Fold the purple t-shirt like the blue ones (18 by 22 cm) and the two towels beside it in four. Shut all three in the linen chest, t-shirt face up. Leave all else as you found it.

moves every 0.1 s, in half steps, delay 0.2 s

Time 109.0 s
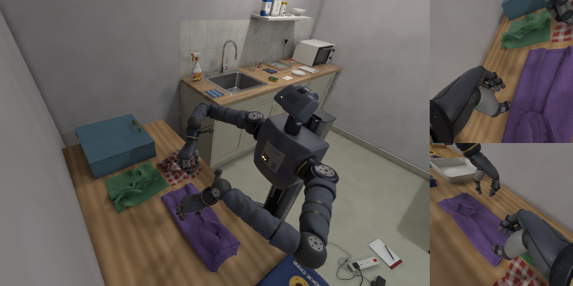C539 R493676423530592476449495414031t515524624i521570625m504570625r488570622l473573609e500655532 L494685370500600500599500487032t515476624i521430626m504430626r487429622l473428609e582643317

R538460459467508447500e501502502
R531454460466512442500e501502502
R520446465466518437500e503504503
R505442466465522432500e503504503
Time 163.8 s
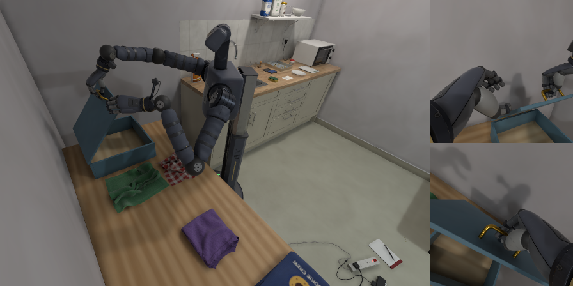C539 R364627494509599505422510438000t514549622i521552625m503546623r487546621l473557609e424593571 L402615455429554544569547554042t515482624i521425625m504425625r488424622l472422609e493666419

R495476494
Ri497471483
R504484502l502495498
R504484502t510534478
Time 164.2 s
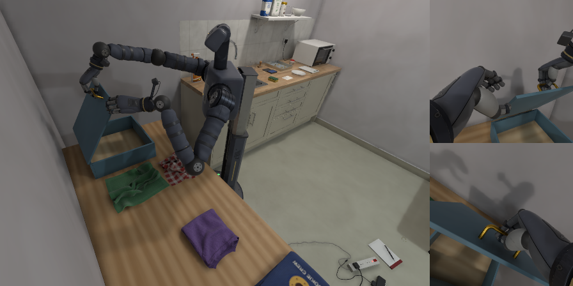C539 R360624491509599506422511439000t514549622i521552625m503546623r487547621l473557609e426591562 L402615455429554544569547554042t515482624i521425625m504425625r488424622l472422609e493666419

hold
Rl502496499
Rm502493496 L504498505
R505484503500500503500 L499502508
Rl502495498 L492506512
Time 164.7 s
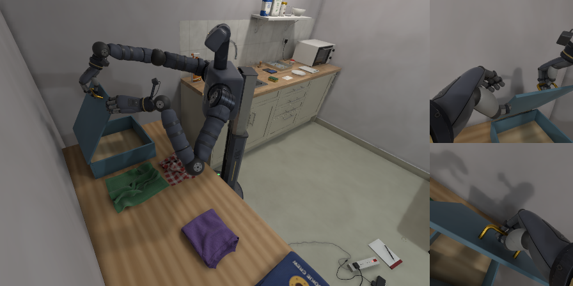C539 R360624491509599506422511439000t514549622i521552625m503546623r487547621l473557609e426591561 L402615455429554544569547554042t515482624i521425625m504425625r488424622l472422609e493666419

L485512516
L480516520500500503500
L480516520
L481516521498500501500
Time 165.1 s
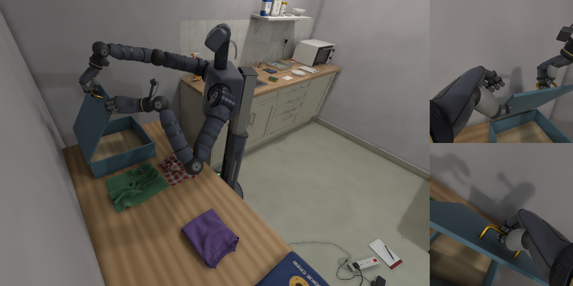C539 R360624491510599506422511438000t514549622i521552625m503546623r487547621l473557609e427591561 L398618457428554544569547554042t515482624i521425625m504425625r488424622l472422609e491668422

Ri497470482l501496499 L480516520
L480516517
L485514516
Rl502495498 L488510513
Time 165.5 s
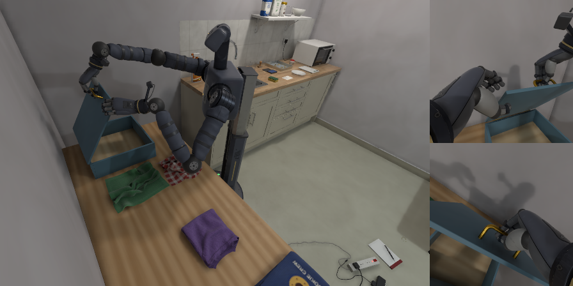C539 R360624491510599506422511438000t514549622i521552625m503546623r487547621l473557609e427591561 L392622461428554544569548554042t515482624i521425625m504425625r488424622l472422609e489670426

L492506509
L498502507
Rl502496499 L502498506
hold
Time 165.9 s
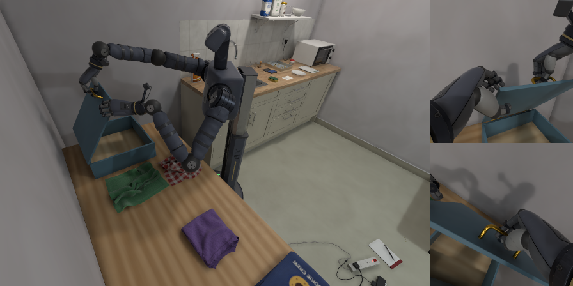C539 R360624491510599506422511438000t514549622i521552625m503546623r487547621l473557609e427591561 L389625463428554544569548554042t515482624i521425625m504425625r488424622l472422609e488671428

hold
Rt510533479
hold
L507496502
Ri497469482 L510494502
L513494502
hold
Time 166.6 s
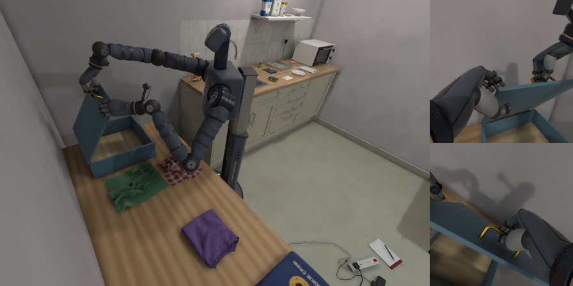C539 R360624491509599506422511438000t514549622i521552625m503546623r487547621l473557609e427591561 L388625464428554544569548554042t515482624i521425625m504425625r488424622l472422609e488672429

Rl501496498
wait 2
Rt511534478 Lt500496500i500504500m500505500r500505500l500506500
hold
Lt500496500i500504500m500505500r500505500l500506500
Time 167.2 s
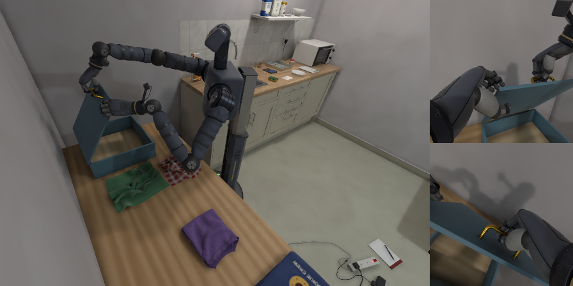C539 R360624491510599506422511438000t514549622i521552626m503546622r487547621l473557609e427591561 L389625464428554544569548554042t515482624i521425625m504425625r488424622l472422609e488672429

Lt500497500i500504500m500505500r500505500l500506500
Ri497469481 Lt500497500i500504500m500505500r500505500l500505500
Lt500497500i500504500m500505500r500505500l500505500
Lt500497500i500504500m500505500r500505500l500505500
